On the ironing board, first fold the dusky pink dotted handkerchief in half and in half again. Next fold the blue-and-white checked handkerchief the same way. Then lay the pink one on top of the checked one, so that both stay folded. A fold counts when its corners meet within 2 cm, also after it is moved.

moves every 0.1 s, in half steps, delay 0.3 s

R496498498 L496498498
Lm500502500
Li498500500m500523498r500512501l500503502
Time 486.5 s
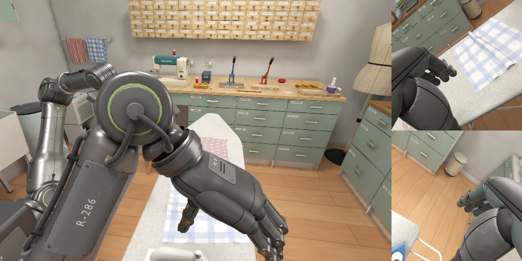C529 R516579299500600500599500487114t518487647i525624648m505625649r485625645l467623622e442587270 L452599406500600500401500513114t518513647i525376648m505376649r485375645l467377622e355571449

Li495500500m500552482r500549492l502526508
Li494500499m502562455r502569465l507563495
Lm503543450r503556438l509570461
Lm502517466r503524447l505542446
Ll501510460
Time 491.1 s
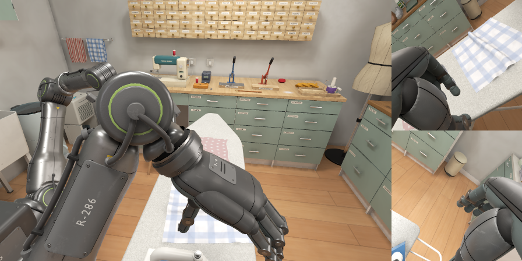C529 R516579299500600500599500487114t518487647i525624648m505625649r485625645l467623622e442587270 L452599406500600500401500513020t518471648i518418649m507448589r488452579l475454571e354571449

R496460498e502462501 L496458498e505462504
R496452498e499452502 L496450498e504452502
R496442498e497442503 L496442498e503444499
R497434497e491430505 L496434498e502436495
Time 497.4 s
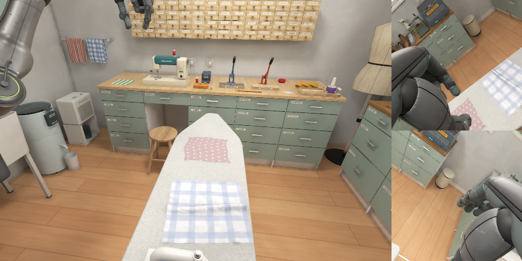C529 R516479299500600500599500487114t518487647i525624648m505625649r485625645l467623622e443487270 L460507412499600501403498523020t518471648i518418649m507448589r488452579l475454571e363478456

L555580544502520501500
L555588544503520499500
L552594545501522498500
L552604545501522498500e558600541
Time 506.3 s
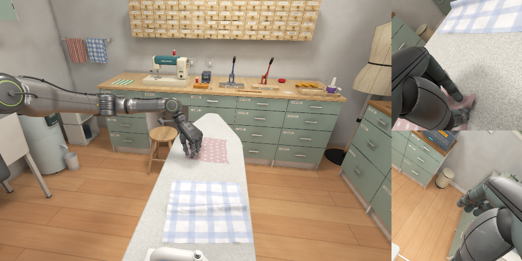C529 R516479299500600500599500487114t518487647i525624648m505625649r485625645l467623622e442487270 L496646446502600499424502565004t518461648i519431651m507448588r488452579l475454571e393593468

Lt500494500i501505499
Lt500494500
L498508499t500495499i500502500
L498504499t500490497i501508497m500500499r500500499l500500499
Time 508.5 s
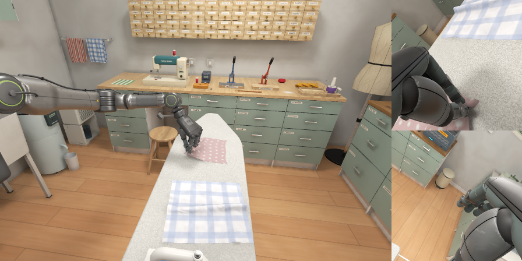C529 R516479299500600500599500487114t518487647i525624648m505625649r485625645l467623622e442487270 L496640446501600500424501565000t518455649i520439649m507446575r488449567l474451561e393589470

L539472491502450501500
L541472492502448501500
L540474494500448500500
L540476494500448500500
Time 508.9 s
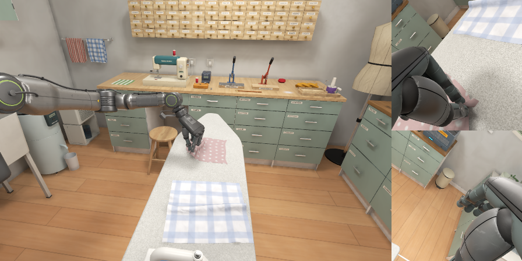C529 R516479299500600500599500487114t518487647i525624648m505625649r485625645l467623622e442487270 L500638446500600499414501552000t518455649i520439649m507446575r488449566l474451560e395589469

L534482493500448500500
L530488491502448501500
L526494492503448499500
L525498493503448499500
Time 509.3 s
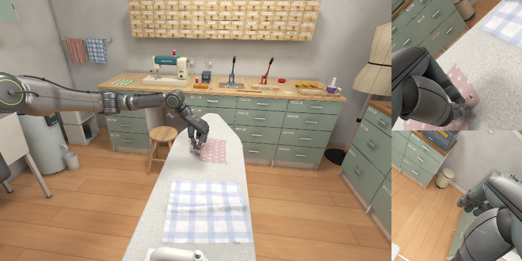C529 R516479299500600500599500487114t518487647i525624648m505625649r485625645l467623622e442487270 L506634445500600500404500526000t518455649i520439649m507446575r488449566l474451560e399591467

L525500493501448498500
L525500493501448498500
L525500493501448498500
L526500492502448501500
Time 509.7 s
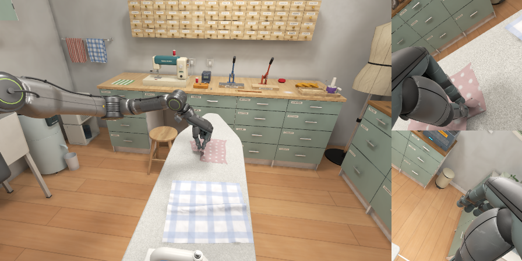C529 R516479299500600500599500487114t518487647i525624648m505625649r485625645l467623622e442487270 L511633444499600500400499499000t518455649i520439649m507446575r488449566l474451560e403595463

L526500492502448501500
L525500493502448501500
L525502493502448501500
L523504493501448498500
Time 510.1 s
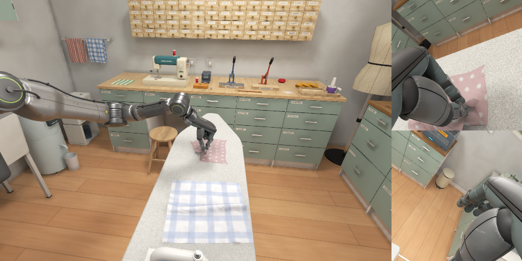C529 R516479299500600500599500487114t518487647i525624648m505625649r485625645l467623622e442487270 L515634444500600500404500471000t518455649i520439649m507446575r488449566l474451560e409601457

L525508493500450500500
L529512493502454501500
L536524492502458501500
L542536490502464501500
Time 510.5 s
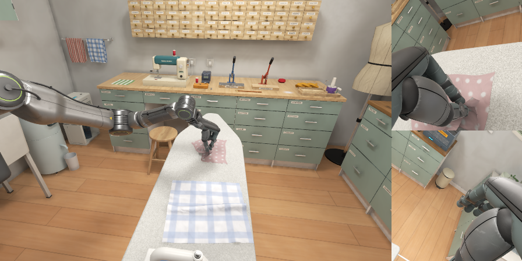C529 R516479299500600500599500487114t518487647i525624648m505625649r485625645l467623622e442487270 L520634443500600500416499445000t518455649i520439649m507446575r488449566l474451560e417607448

L541540492502470501500
L536536492503478499500
L528528495
L524522495
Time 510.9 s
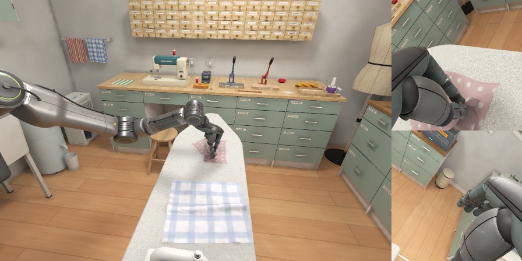C529 R516479299500600500599500487114t518487647i525624648m505625649r485625645l467623622e442487270 L525638442500600499432499427000t518455649i520439649m507446575r488449566l474451560e426610438

L521518496
L521516496
L515510496500500500500
hold
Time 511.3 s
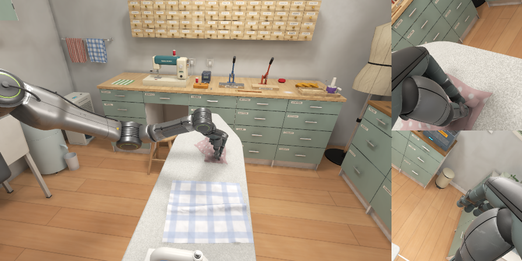C529 R516479299500600500599500487114t518487647i525624648m505625649r485625645l467623622e442487270 L531643442500600500439500421000t518455649i520439649m507446575r488449566l474451560e431612431

hold
hold
hold
L498496499t501484494i502514495m500500501r500500501l500500501
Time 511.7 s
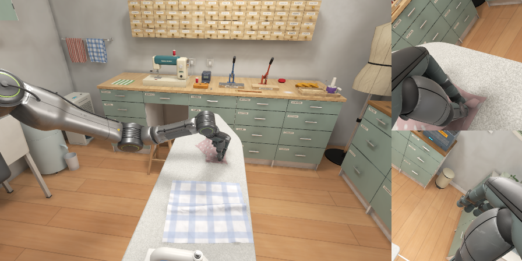C529 R516479299500600500599500487114t518487647i525624648m505625649r485625645l467623622e442487270 L534646441499600500439500421000t518455649i520439649m507446575r488449566l474451560e433612428

Lt500494497i500503498m500501506r500503503l501501504
L498494499t500505499i499491500m500501507r500501506l501503509
Lt500507499i498485501m500502510r500502506l500502505
L498492499t500508499i498481500m500501509r500501504
Lt500505500i499492500r500500502l501500502
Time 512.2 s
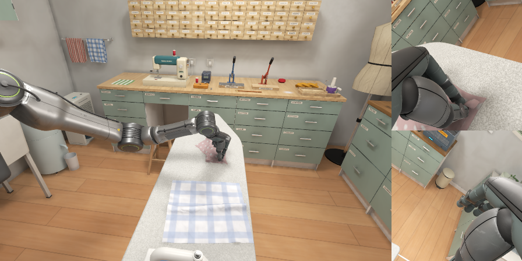C529 R516479299500600500599500487114t518487647i525624648m505625649r485625645l467623622e442487270 L534646441499600500439500421000t518456649i520440649m507447578r488451569l474451563e433612428

L498492499r500500502l501500502
L496490498r500500502l501500502
L496474498i500502500r500500502l500500502
L496458500r500500502
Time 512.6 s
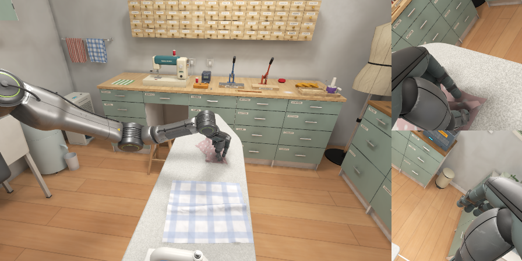C529 R516479299500600500599500487114t518487647i525624648m505625649r485625645l467623622e442487270 L534645442499600500439500421010t518463648i518423650m508448589r488451575l474453568e433612428

L488450508500494500500r500500502
L474454519500488500500r500501502
L454468541500476500500
L432482560500466500500
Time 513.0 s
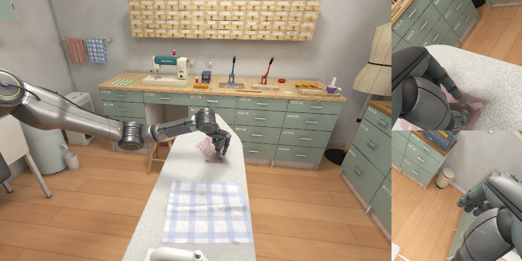C529 R516479299500600500599500487114t518487647i525624648m505625649r485625645l467623622e442487270 L534642442500600500439500421009t518464648i518425650m508448589r488452577l474453571e434611429

L417494575500458500500
L409498582500454500500
L408500584500454500500
L407500586500454500500
